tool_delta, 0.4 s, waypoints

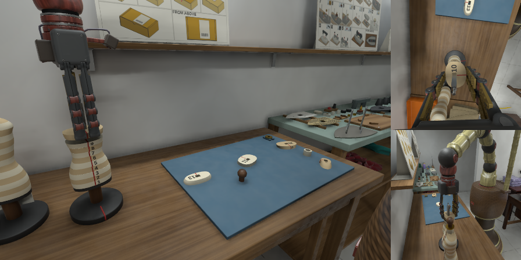R -238 138 406, 0 100 0, 64 0 -77, 55. Camera 355, 0 34 94, 100 -1 0

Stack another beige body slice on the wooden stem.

R500500509500499500513
